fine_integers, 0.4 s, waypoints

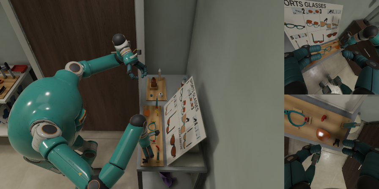R 523 -190 80, 14 2 -99, 34 -94 3, 49, tips 0 -34 130, 12 33 131, -12 33 131. L 499 92 324, 49 -62 -61, -54 -77 34, 49, tips 0 34 130, 12 -32 131, -12 -32 131. Camera 529 -755 1010, -2 72 -69, 100 1 -2
52278,-19014,8009,30789,5464,2184,4898,0,-3351,13012,1152,3258,13081,-1152,3257,13081,49924,9184,32409,23452,-5407,9317,4865,0,3365,12987,1151,-3210,13091,-1152,-3210,13091

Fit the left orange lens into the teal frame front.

52576,-16235,4508,30628,6617,63,4862,0,-3318,13080,1151,3267,13072,-1151,3267,13072,50635,9231,30588,24006,-5395,8812,4867,0,3339,12954,1152,-3246,13068,-1151,-3246,13068
